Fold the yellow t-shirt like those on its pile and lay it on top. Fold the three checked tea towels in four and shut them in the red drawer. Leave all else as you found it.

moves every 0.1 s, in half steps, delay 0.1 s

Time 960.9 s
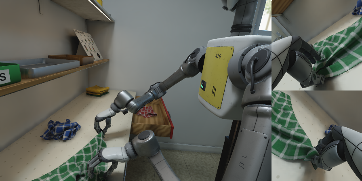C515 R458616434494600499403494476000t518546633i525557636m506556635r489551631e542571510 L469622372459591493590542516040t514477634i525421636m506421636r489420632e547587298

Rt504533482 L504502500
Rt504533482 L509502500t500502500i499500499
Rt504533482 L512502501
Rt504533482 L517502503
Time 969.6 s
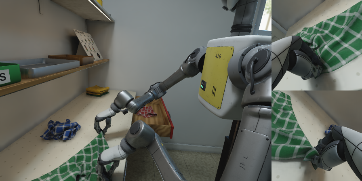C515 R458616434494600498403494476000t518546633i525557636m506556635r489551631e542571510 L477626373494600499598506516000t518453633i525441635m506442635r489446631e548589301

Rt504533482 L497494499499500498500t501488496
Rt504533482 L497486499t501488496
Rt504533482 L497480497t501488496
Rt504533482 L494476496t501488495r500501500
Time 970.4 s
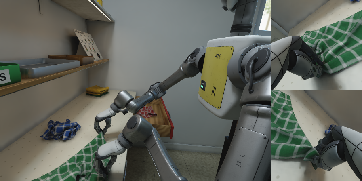C515 R458616434494600499403494476000t518546633i525557636m506556635r489551631e542571510 L475619373495600499599505516000t518453633i526441635m506442635r489447631e544587301

Rt504533482 L487478495499506503500t501488495
Rt504533482 L487482495t501488495
Rt504533482 L487484495500504500500t501488495
Rt504533482 L489488496500504500500t501488495e485488491
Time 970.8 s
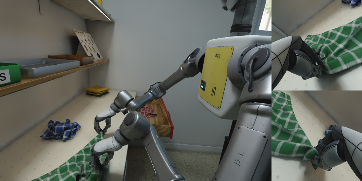C515 R458616434494600499403494476000t518546633i525557636m506556635r489551631e542571510 L471615372494600499599506512000t518453633i526441635m506442635r489447631e542585300

Rt504533482 L492490497t501488495e488490492
Rt504533482 L497494497t501488495
Rt504533482 Lt501488495
Rt504533482 Lt501488495
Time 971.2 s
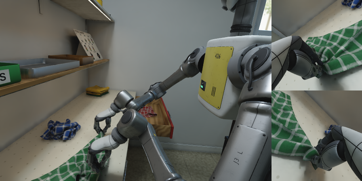C515 R458616434494600499403494476000t518546633i525557636m506556635r489551631e542571510 L469613371494600499599506510000t518453633i526441635m506442635r489447631e539583299

Rt504533482 Lt501488495
Rt504533482 Lt501488495
Rt504533482 Lt501488495
Rt504533482 Lt500490496i497509497m500504499
Rt504533482 Lt500492497i498508498
Rt504533482 Lt500493497i498507498
Rt504533482 Lt500492498
Rt504533482 Lt500492498
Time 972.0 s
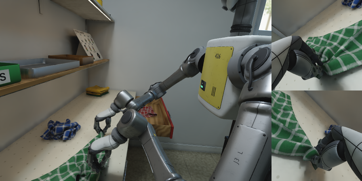C515 R458616434494600499403494476000t518546633i525557636m506556635r489551631e542571510 L469613371494600499599506510000t518454633i525442636m507443635r489447631e540583298

Rt504533482 Lt500492498r500501500
Rt504533482 Lt500492497
Rt504533482 Lt500493497
Rt504533482 Lt500493497
Rt504533482 Lt500493498
Rt504533482 Lt500492498
R504492500t504533482 L502494499t500493498
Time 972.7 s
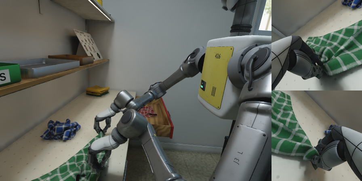C515 R458616434494600499403494476000t518546633i525557636m506556635r489551631e542571510 L469613371494600499599506510000t518454634i525441636m507443635r489448631e540583299

R509480500499504503500t504533482 L500484500501502502500
R513466499500506504500t504533482 L499472498500504504500t500493497r500501500
R515454500501508506500t504533482 L497460499501504506500t500493497
R515442500499508507500t504533482 L495450498501504506500t500493498
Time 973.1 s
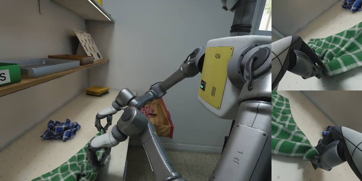C515 R460611434492600498403492479000t518546633i525557636m506556635r489551631e543571510 L469609371492600499599508508000t518454634i525441636m507443635r489448632e539583298

R516438501499510507500t504533482 L493444499499506507500t500493498e476480491
R514436502499510507500t504533482 L491442500500506509500t500492498e474478490
R512434501499510507500t504533482 L491442500500506509500t500493498
R509434500499510507500t504533482 L490440498499506507500t500493497
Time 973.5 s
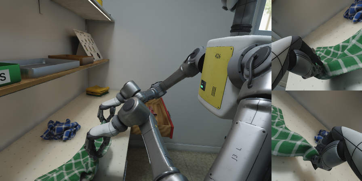C515 R462598435486599498402486486000t518546633i525557636m506556635r489551631e543570512 L466597371486599500599514505000t518454634i525441636m507442635r489449631e535579296

R505434502501510506500t504533482e479486498 L490438498499506507500t500493497i499508497
R502436504501508508500t504533482e477482502 L489440501500506509500t500493497
R500438504500506509500t504533482e479482503 L486440502501504508500t500492498
R496436506500504509500t504533482 L485438505501504508500t500492498
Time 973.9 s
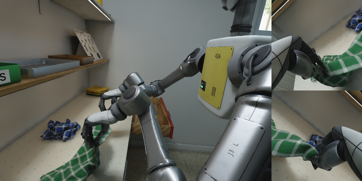C515 R463584435480598499402480493000t518546633i525557636m506556635r489551631e540567512 L463585371480598500598520500000t518454634i526442636m507443635r489449631e530575295

R491436509500504509500t504533482 L484436507501504511500t500492497
R487436510501504511500t504533482 L482436508501502511500t500492497
R488438512501504511500t504533482 L483436510500502509500t500492497m500504499e464470508
R486438513500504509500t504533482 L481436511500504509500t500492497
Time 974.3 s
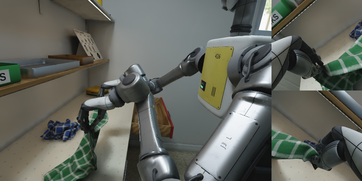C515 R460571438473596499404473496000t518546633i525557636m506556635r489551631e536564512 L459571373473596501596527498000t518454634i526442636m507443635r489449631e523571297

R487438515500504509500t504533482 L481436511501504511500t500492498
R487438515500504509500t504533482 L483438510501504511500t501492497
R488436512501502511500t504533482e479472507 L484438509501504511500t501492497i498507498
R488438512500502509500t504533482e479470507 L484436509500502509500t501492497
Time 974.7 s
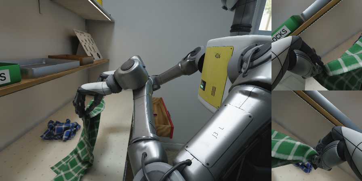C515 R456557441467594499406467499000t518546633i525557636m506556635r489551631e532558513 L454557375466594502594534495000t518454634i526442636m507443636r489449631e516564299

R488438512500502509500t504533482e478468505 L484436509500502509500t501491497
R489436514501502508500t504533482e480468505 L483438512501502508500t501491497
R489436514501502508500t504533482e480468505 L485438511501502508500t501491497
R488436512500502509500t504533482e482468504 L485436511501502508500t501491497
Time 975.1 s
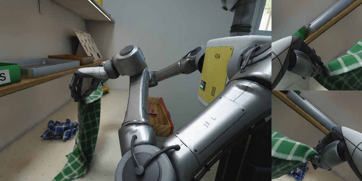C515 R453544444461592500408461499000t518546633i525557636m506556635r489551631e528552515 L450544378461592503592539494000t518455634i526443636m507444636r489449631e509558303

R488438512500502509500t504533482 L486438513500502509500t501491497
R487440515500502509500t504533482 L486440513500502509500t501491497
R489448514499502507500t504533482 L488446512501502508500t501491497e476466511
R492456510501502506500t504533482 L492456510501502506500t501491497
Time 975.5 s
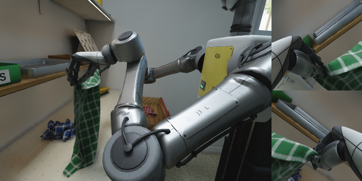C515 R449531447455589500411455501000t518546633i525557636m506556635r489551631e524545516 L446531381455589504589545492000t518455634i526443636m507444636r489449631e503551306

R496466506t504533482 L494466507t501491497
R499476503500502504500t504533482 L497478503502500504500t501491497
Rt504533482 Lt501491497
R502496499500500500500t504533482 L504496498t501491497
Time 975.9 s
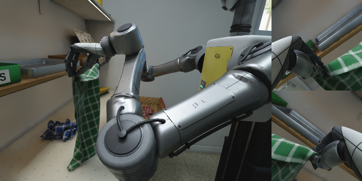C515 R448525449453588501412453502000t518546633i525557636m506556635r489551631e522541516 L444525382453588504588547492000t518455634i526443636m507444636r489449631e499546308

Rt504533482 Lt501491497
Rt504533482 Lt501491497
Rt504533482 Lt501491497
Rt504533482 Lt501491497
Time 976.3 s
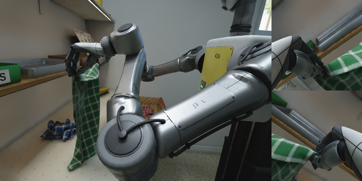C515 R448525449453588501412453502000t518546633i525557636m506556635r489551631e522541516 L444525382453588504588548492000t518455634i526443636m507444636r489449631e499546308

Rt504533482 Lt501491497 B499499500
Rt504533482 Lt501491497 B498495500
R504498498t504533482 Lt501491497 B495489500
Rt504533482 Lt501491497 B492483500
Rt504533482 Lt501491497 B489478500
